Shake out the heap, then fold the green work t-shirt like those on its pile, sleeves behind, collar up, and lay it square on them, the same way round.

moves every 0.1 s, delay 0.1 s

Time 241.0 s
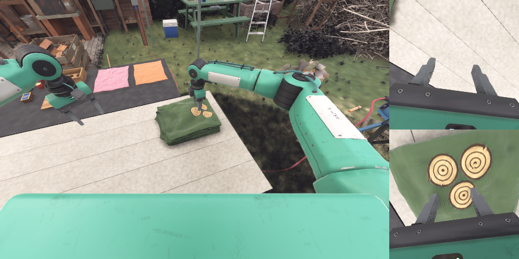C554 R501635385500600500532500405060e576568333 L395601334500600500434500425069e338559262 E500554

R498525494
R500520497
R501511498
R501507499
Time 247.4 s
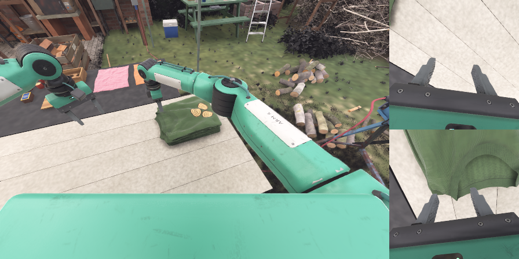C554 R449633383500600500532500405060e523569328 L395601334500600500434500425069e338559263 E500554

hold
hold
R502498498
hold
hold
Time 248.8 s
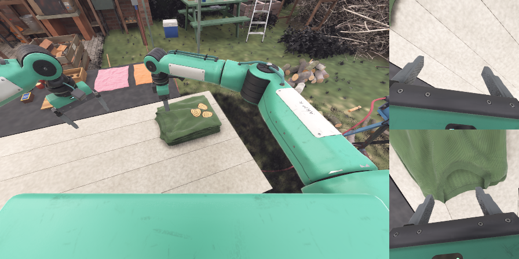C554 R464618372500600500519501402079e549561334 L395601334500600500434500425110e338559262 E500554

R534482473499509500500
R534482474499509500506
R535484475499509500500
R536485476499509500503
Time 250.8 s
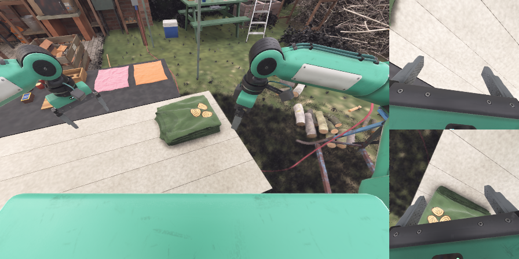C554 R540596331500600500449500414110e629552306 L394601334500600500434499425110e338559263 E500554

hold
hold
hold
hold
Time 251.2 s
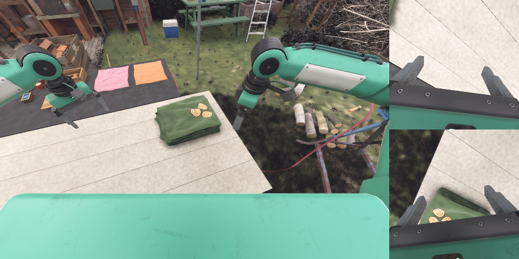C554 R541596331500600500448500414110e629552306 L394601334500600500434499425110e338559263 E500554

hold
R500500500
hold
hold
hold
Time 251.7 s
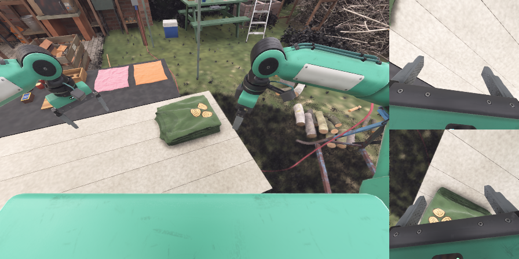C554 R541596331500600500448500414110e629552306 L394601334500600500434499425110e338559263 E500554

hold
hold
hold
hold
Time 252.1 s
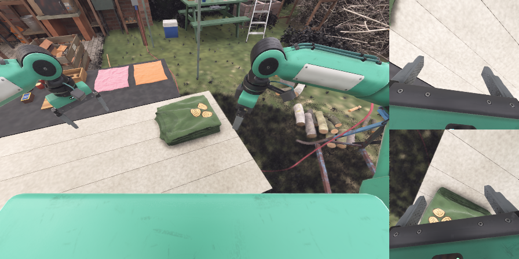C554 R541596331500600500448500414110e629552306 L394601334500600500434499425110e338559263 E500554

hold
hold
hold
hold
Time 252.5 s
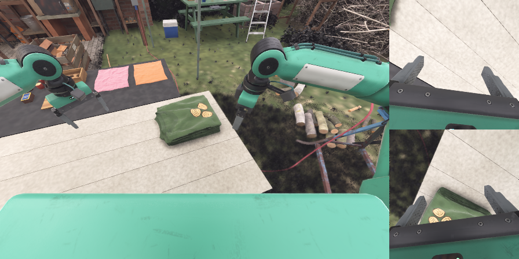C554 R541596331500600500448500414110e629552306 L394601334500600500434499425110e338559263 E500554

done
